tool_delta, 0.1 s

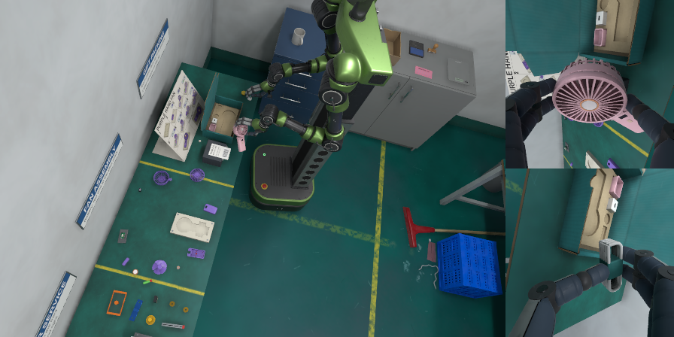R 244 1723 1320, -70 69 -18, -67 -73 -17, 12, tips 0 11 132, 12 41 148, -12 41 149. L 180 1642 1039, -72 67 20, 64 74 -19, 74, tips 0 47 145, 12 -44 147, -12 -45 147. Base. Camera 2666, 13 89 43, 99 -14 0

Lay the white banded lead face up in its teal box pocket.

R501501501500500500488t500503499i500495500m500495500 L499500500500500500485t500484498i500513499m500513499 B496470512
